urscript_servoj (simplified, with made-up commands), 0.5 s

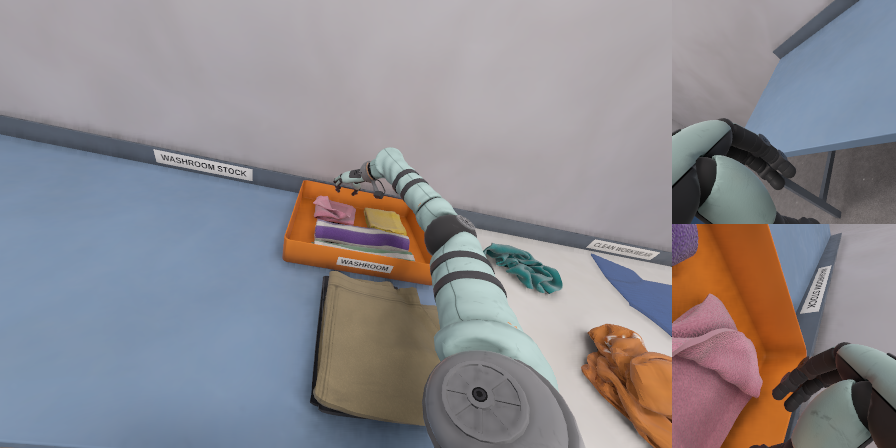R joints 65 81 -32 44 120 -64 -56, 646 -644 903, 31 -40 -86, 82 57 3, 40, tips 13 13 104, 18 65 105, 3 66 105. L joints 92 121 -62 122 107 -59 49, 500 401 1014, 18 0 -98, -98 1 -18, 36, tips 13 -15 105, 17 -63 105, 3 -63 105. Torso joints 126. Base. Head -46 23. Camera 214 -67 1246, 50 -66 -56, -68 -70 21
right: servoj([1.1363, 1.4198, -0.5595, 0.7701, 2.0857, -1.1174, -0.9833])
right: rq_move(129)
right: set_thumb([0.013, 0.013, 0.104])
right: set_index([0.018, 0.065, 0.105])
right: set_middle([0.003, 0.066, 0.105])
left: servoj([1.5972, 2.1183, -1.0858, 2.1237, 1.8738, -1.0352, 0.8588])
left: rq_move(143)
left: set_thumb([0.013, -0.015, 0.105])
left: set_index([0.017, -0.063, 0.105])
left: set_middle([0.003, -0.063, 0.105])
set_torso([0.126])
set_base([0.000, 0.000, 0.0000])
set_head([-0.7977, 0.4013])

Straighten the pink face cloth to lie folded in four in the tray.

right: servoj([1.2870, 1.3307, -0.6219, 0.6735, 2.0127, -1.2181, -0.9251])
right: rq_move(157)
right: set_thumb([0.013, 0.015, 0.104])
right: set_index([0.018, 0.063, 0.105])
right: set_middle([0.003, 0.063, 0.105])
left: rq_move(141)
left: set_index([0.017, -0.064, 0.105])
set_base([0.000, 0.000, 0.0006])
